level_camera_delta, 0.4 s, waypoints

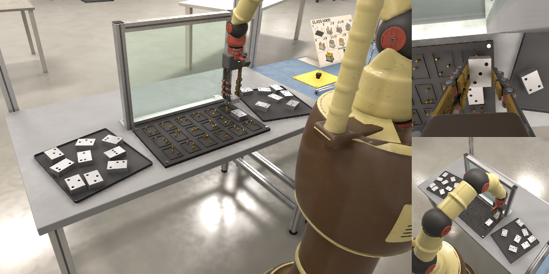R 131 564 1238, 1 100 0, 85 -1 52, 41. Base. Camera 648, 2 54 84, 100 -4 0

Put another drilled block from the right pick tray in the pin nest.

R482506494500495501490 B501500500
